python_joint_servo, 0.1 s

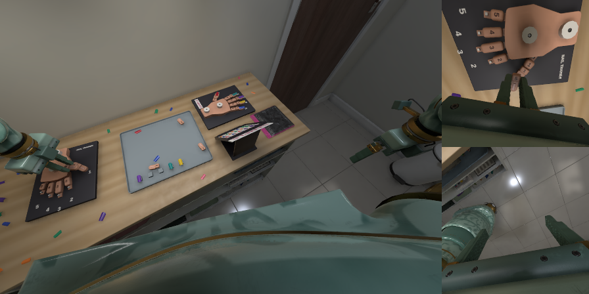R joints -46 56 57 123 115 -123 46, 237 -523 132, 0 0 -100, 0 -100 0, 110. L joints 92 75 -106 95 110 -81 -57, 432 467 77, 0 0 -100, 98 -19 0, 16. Torso joints 330. Base. Camera 134 -14 548, 48 -10 -87, -21 -98 0
right.servo_j([-0.811, 0.972, 0.990, 2.154, 2.009, -2.143, 0.805])
right.gripper.move(0.110)
left.servo_j([1.605, 1.311, -1.857, 1.660, 1.920, -1.418, -0.995])
left.gripper.move(0.016)
torso.move(0.330)
base.move(0.000, 0.000, 0.000)

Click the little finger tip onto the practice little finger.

right.servo_j([-0.811, 0.973, 0.989, 2.155, 2.009, -2.143, 0.806])
left.servo_j([1.555, 1.407, -1.808, 1.658, 1.911, -1.416, -1.597])
left.gripper.move(0.000)
